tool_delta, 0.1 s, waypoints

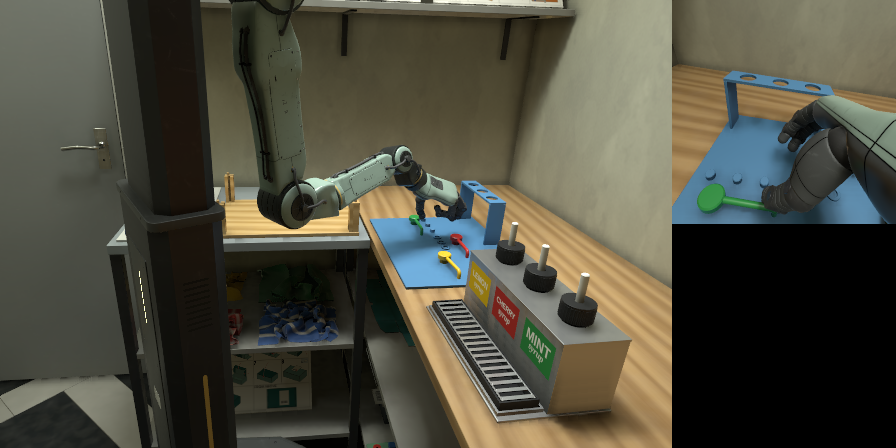R 305 459 1255, 12 88 46, 99 -9 -8, 65, tips 19 13 149, 30 99 150, 8 96 150, -13 48 79. Base. Camera 533, 1 37 93, 100 -3 0

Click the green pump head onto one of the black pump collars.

R517488508512484474484t500510500i500489500m500495500r500500500 B500500500
